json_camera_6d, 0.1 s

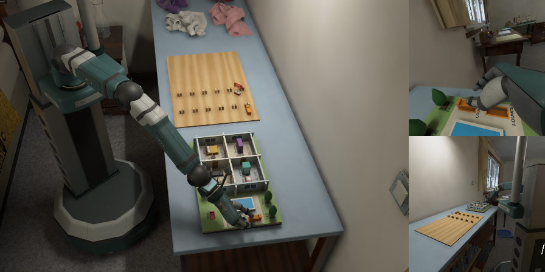R 159 287 1336, 80 38 47, 6 72 -69, 10, tips 17 29 125, 15 64 126, 6 43 74. Base. Camera 1214, 0 -69 -72
{"arm": {"position": [0.159, 0.287, 1.336], "rotation": [0.601, -0.581, -0.549, 0.062, 0.719, -0.693], "gripper": 0.010, "thumb": [0.017, 0.029, 0.125], "index": [0.015, 0.064, 0.126], "middle": [0.006, 0.043, 0.074]}, "base": [0.000, 0.000, 0.000]}

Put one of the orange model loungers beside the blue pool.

{"arm": {"position": [0.156, 0.291, 1.339], "rotation": [0.602, -0.581, -0.548, 0.063, 0.719, -0.692], "gripper": 0.009, "thumb": [0.014, 0.029, 0.124], "index": [0.015, 0.064, 0.126], "middle": [0.006, 0.043, 0.074]}, "base": [0.000, 0.000, 0.000]}
